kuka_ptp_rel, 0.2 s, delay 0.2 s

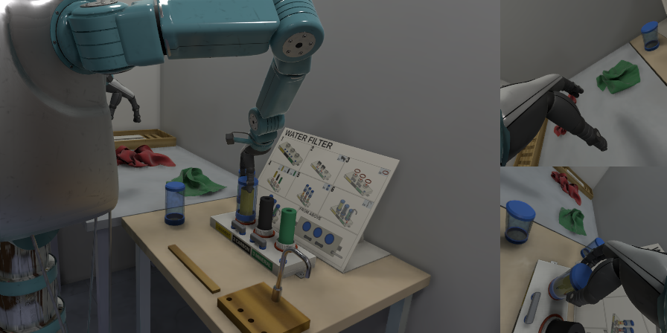R joints 111 46 -146 101 78 -9 21, 486 -237 143, 0 0 -100, 73 68 0, 62, tips 15 8 124, 21 85 125, 4 85 125. L joints 74 61 -77 126 46 -76 68, 459 237 246, 0 0 -100, -100 0 0, 96, tips 15 12 123, 21 -106 124, 4 -106 125. Torso joints 391. Base. Camera -364 -775 480, 81 51 -28, 55 -83 7

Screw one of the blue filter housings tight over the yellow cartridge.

R: PTP_REL {A1 -5.77, A2 2.74, A3 9.10, A4 -2.48, A5 7.44, A6 -6.65, A7 -15.27}
R: GRIP(61.9)
L: PTP_REL {A1 -0.04, A2 0.10, A3 0.00, A4 -0.08, A5 0.04, A6 0.17, A7 -0.10}
